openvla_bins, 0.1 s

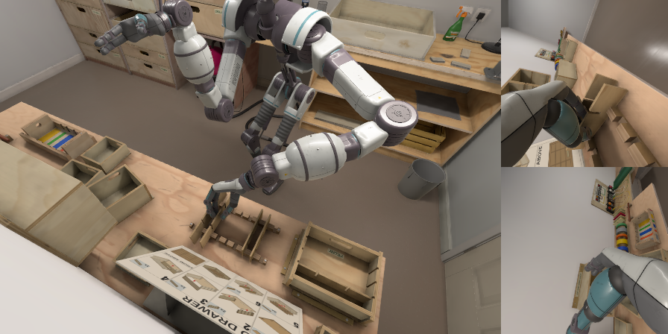R -384 -383 703, -3 72 -69, -96 18 23, 119, tips 21 -14 152, 30 130 154, 6 130 155. L -116 172 878, -29 92 28, 90 36 -25, 12, tips 21 -41 153, 30 -74 155, 6 -74 154. Base. Camera 849, 3 -64 -77

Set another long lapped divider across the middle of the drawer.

128 128 128 128 128 128 255 128 128 128 128 128 128 128 128 128 128 128 128 128 128 128 31 128 127 128 128 130 128 128 130 128 128 128 128
